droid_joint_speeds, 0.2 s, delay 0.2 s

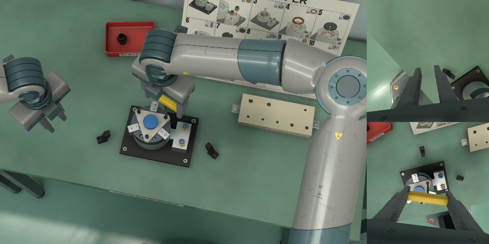R joints 114 9 -107 100 -69 74 110, 536 45 216, 0 0 -100, -45 -89 0, 79. L joints 106 60 -105 128 95 -84 -58, 474 305 160, 0 0 -100, 83 -56 0, 29. Torso joints 679. Base. Camera 119 -40 1328, 32 3 -95, 13 -99 1

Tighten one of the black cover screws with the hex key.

[-0.16, 0.05, 0.21, 0.01, -0.13, 0.17, -2.13, 0.46, 0.00, 0.00, 0.00, 0.00, 0.00, 0.00, 0.00, 0.77, 0.000, 0.000, 0.000, 0.00]
